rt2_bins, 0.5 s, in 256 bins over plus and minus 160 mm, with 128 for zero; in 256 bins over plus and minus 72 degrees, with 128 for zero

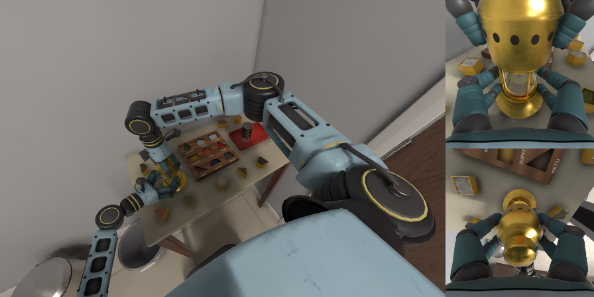R 479 -32 125, 0 0 -100, -96 -28 0, 52, tips 19 -34 130, 19 34 131, -19 34 131, -19 -35 131. L 476 -25 49, 34 -90 -28, -94 -35 0, 44, tips 19 30 130, 19 -30 131, -19 -38 131, -19 37 131. Base. Head -33 50. Camera 118 -42 588, 53 -35 -77, -54 -84 0

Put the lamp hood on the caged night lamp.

0 128 128 128 127 128 24 171 128 128 128 128 128 128 128 128 128 128 128 128 128 128 128 128 128 128 188 128 128 128 128 128 128 128 128 128 128 128 128 128 128 128 128 128
